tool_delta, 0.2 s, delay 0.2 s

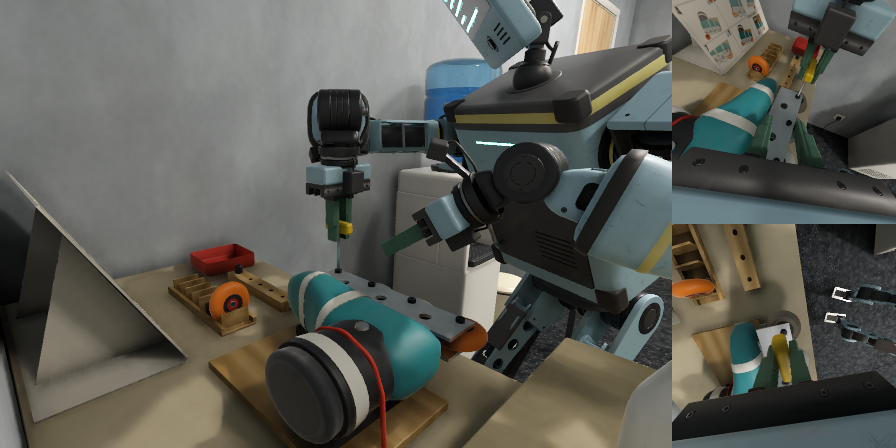R 7 190 668, 1 100 0, 73 -1 69, 15. L 94 174 558, -65 58 49, 60 -1 80, 31. Base. Camera 357, 0 25 97, 100 -1 0

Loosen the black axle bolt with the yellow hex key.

R500500506500500500485 L500500500 B500500500
